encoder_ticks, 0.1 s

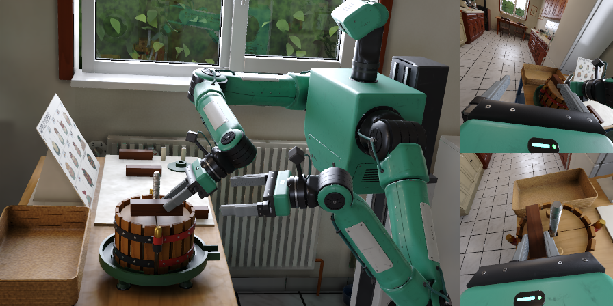R joints 96 -11 -99 81 -131 89 102, 627 200 206, 75 -7 -66, -10 -100 0, 31. L joints 4 42 31 127 -105 64 -5, 539 417 313, 88 -42 -20, -40 -91 13, 110. Torso joints 588. Base. Camera 889 1539 801, -27 -91 -32, -96 26 7
3138,1922,917,2974,556,3058,3208,31,2095,2521,2400,3498,854,2772,1996,110,588,0,0,2048

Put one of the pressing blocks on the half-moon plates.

3135,1924,914,2979,552,3057,3212,0,2095,2521,2400,3498,853,2772,1997,110,588,0,0,2048
